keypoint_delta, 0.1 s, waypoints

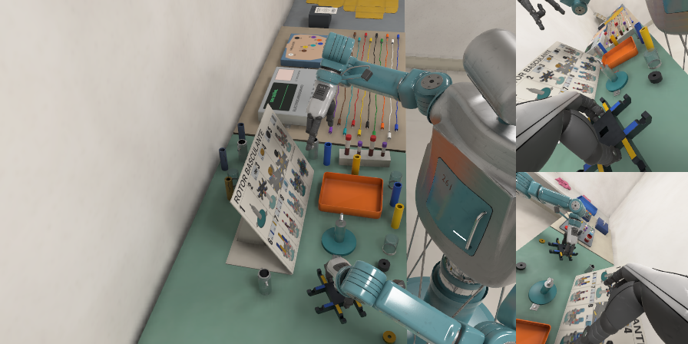R 124 718 909, 1 100 0, -58 1 -81, 72, tips 15 -12 123, 16 106 124, 6 43 74. L 147 939 575, 0 100 0, 31 0 -95, 53, tips 15 -11 125, 24 -78 125, 6 -79 125. Base. Camera 1020, -4 68 73, 100 6 0

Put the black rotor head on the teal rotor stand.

R500500500497500497502500504t500500500i500500500m500500500 L502468530505500516496500482t502467493i498517497m499516496 B500500500
